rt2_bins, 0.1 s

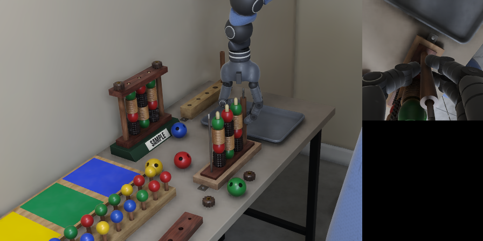R 619 -163 118, -2 0 -100, -84 -54 2, 7, tips 0 -15 176, 15 13 178, -15 18 178. Base. Camera -247 945 840, 63 -62 -46, -73 -68 -7

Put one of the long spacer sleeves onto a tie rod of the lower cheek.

0 128 128 129 128 128 128 225 128 125 128 128 131 128 128 131 128 128 128 128
